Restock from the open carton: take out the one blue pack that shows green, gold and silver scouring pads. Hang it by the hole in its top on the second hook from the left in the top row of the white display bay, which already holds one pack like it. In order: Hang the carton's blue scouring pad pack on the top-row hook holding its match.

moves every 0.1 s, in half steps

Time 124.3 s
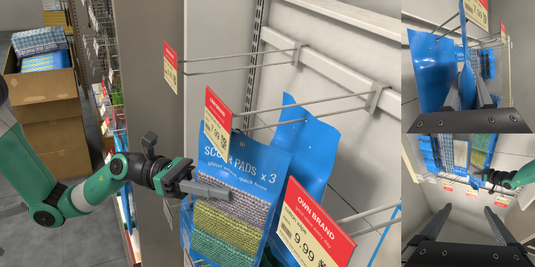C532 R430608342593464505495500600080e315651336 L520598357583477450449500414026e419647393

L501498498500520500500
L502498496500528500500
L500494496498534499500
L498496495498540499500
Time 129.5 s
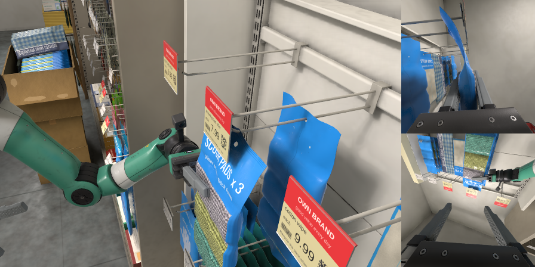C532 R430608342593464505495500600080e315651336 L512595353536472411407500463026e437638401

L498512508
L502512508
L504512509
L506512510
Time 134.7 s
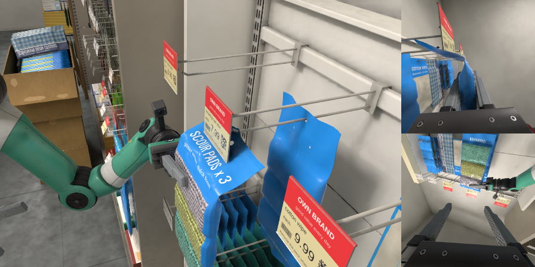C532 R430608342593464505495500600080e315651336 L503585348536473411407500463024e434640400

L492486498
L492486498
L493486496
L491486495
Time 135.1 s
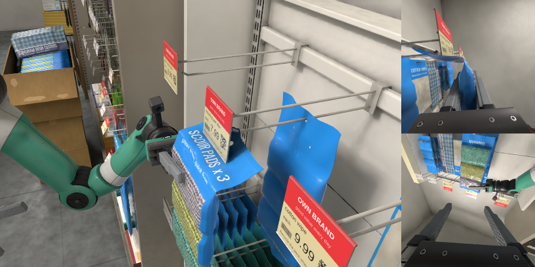C532 R430608343593464505495500600080e315651336 L502583348536473411407500463024e434639400

L491486495
L493486496
L492486498
L490486497
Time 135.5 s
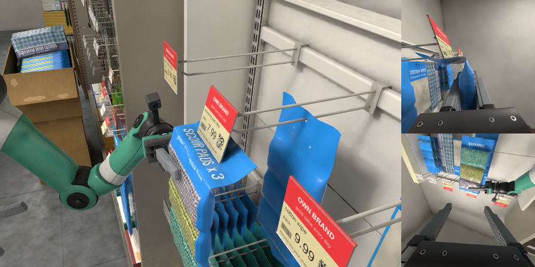C532 R430608342593464505495500600080e315651336 L501581347536473411407500463024e435639399

L488488496
L489488494
L491488495
L490488497
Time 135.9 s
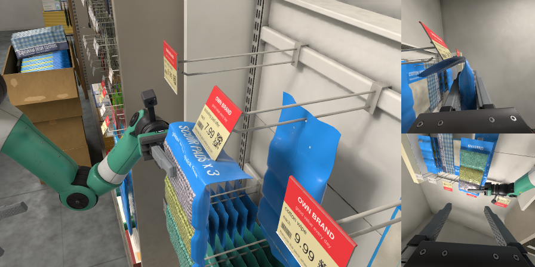C532 R430608342593464505495500600080e315651336 L499579347536473411407500463024e435639399

L488490496
L487490495
L487492495
L487492495
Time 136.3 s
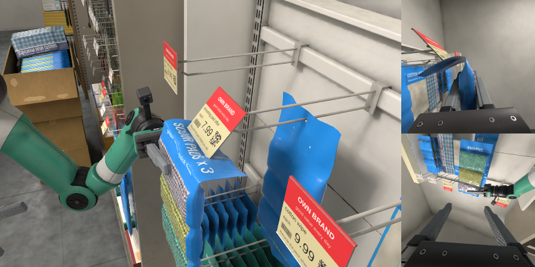C532 R430608342593464505495500600080e315651336 L497578346536473411407500463024e435639399

L487494495
L487494495
L488494493
L487494495
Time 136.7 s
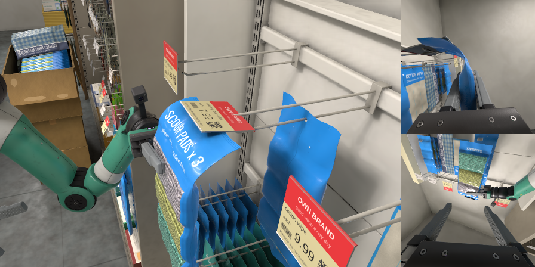C532 R430608343593464505495500600080e315651336 L495577345536473411407500463024e434640399

L485496494
L485496494
L487498495
L491498495
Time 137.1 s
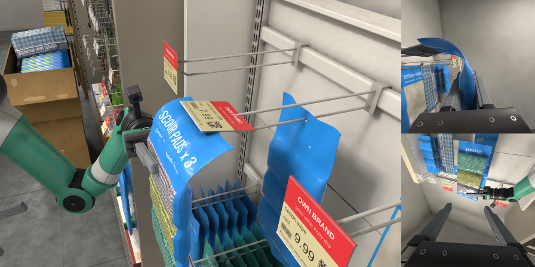C532 R430608342593464505495500600080e315651336 L493576344536473411407500463024e433640398

hold
hold
hold
hold
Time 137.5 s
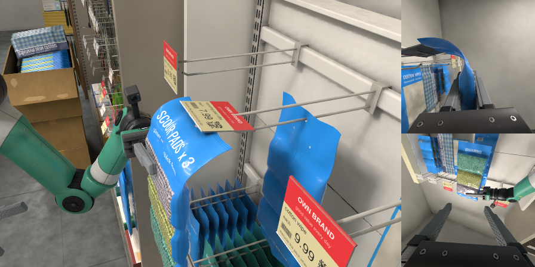C532 R430608342593464505495500600080e315651336 L492576344536473411407500463024e433640398

hold
hold
hold
hold
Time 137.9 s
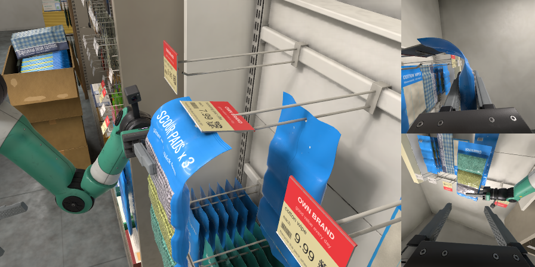C532 R430608342593464505495500600080e315651336 L492576344536473411407500463024e433640398

hold
hold
L504510502
L509520505
L521534511
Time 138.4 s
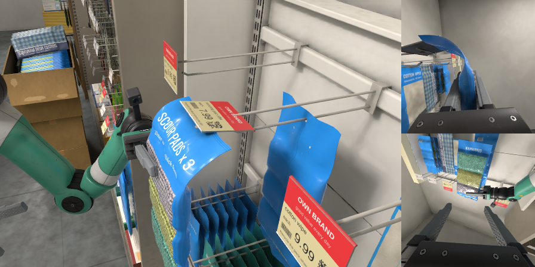C532 R430608342593464505495500600080e315651336 L493578344536473411407500463024e432641398

L533542515
L545550522
L553556524
L554558527
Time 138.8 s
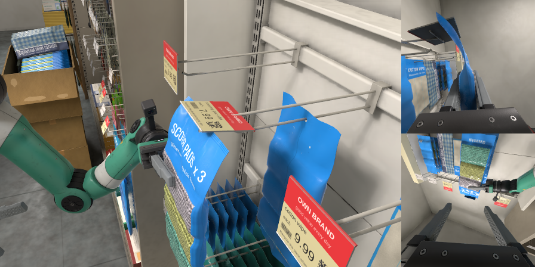C532 R430608343593464505495500600080e315651336 L500586348536472411407500463024e431641399

L552560526500500500500
L548558526
L545554526
L543542525
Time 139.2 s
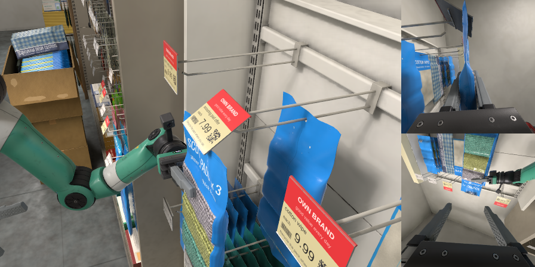C532 R430608342593464505495500600080e315651336 L507595352535472411407500463024e433640401

L540532524
L532520517
L523512512
L516506509
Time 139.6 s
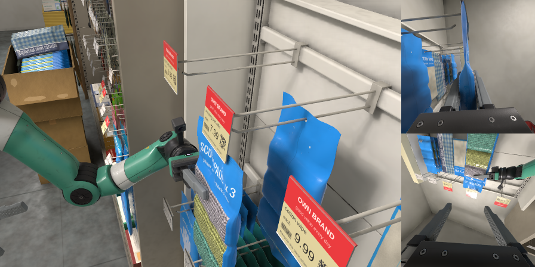C532 R430608343593464505495500600080e315651336 L512598355535472411407500463024e435639402

hold
hold
hold
hold
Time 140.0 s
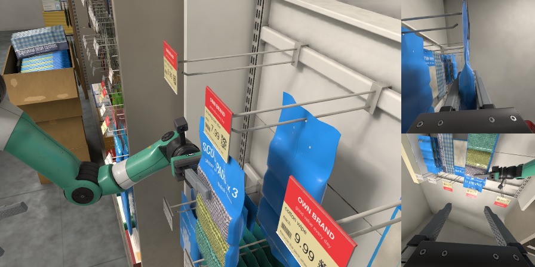C532 R430608342593464505495500600080e315651336 L513598355536472411407500463024e436638402

hold
hold
hold
hold
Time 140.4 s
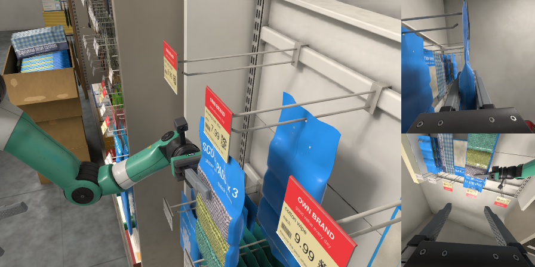C532 R430608342593464505495500600080e315651336 L513598355536472411407500463024e436638402

hold
hold
hold
hold
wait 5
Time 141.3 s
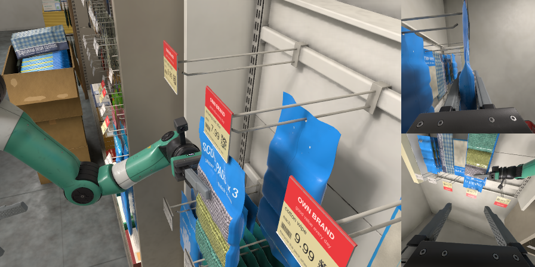C532 R430608342593464505495500600080e315651336 L513598355536472411407500463024e436638402

hold
L501490503
L503480506
L505470507
L508466507
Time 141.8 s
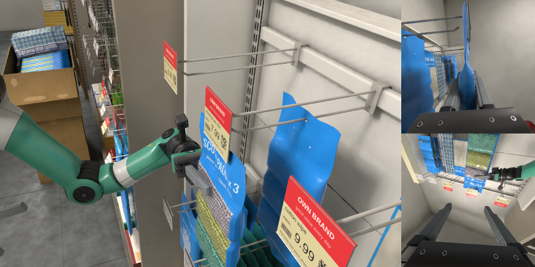C532 R430608343593464505495500600080e315651336 L513596356536472411407500463024e437637403

L507468504499500502500
L510472503
L510480503
L510488503
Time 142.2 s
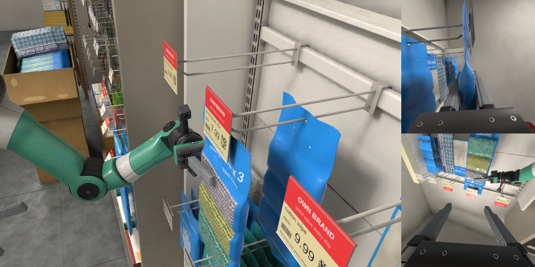C532 R430608342593464505495500600080e315651336 L515592357536473411407499463024e440635403

L510494503
L509496505
L512498504
L512500504
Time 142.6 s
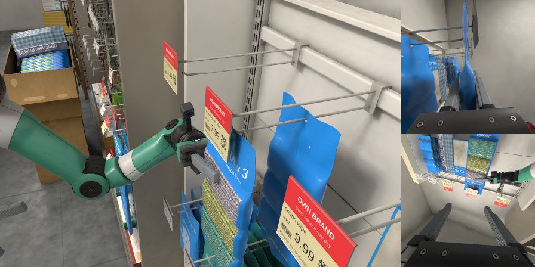C532 R430608342593464505495500600080e315651336 L516591357536472411407499463024e441634404

L513502505
L512504504
L513506505
L512506504
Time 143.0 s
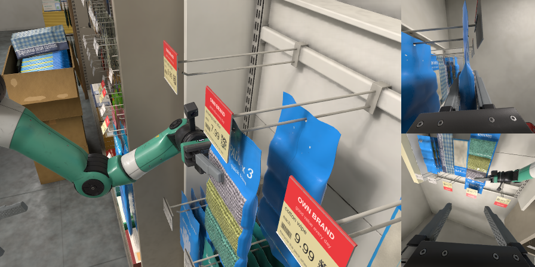C532 R430608343593464505495500600080e315651336 L518591358536472411407499463024e442633404

L513506505
L515506506
L519504508
L524504511
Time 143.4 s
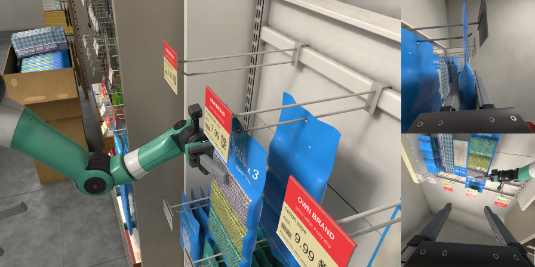C532 R430608342593464505495500600080e315651336 L520592359536472411407499463024e444632405

L530502512
L535502515
L540500515
L539500516
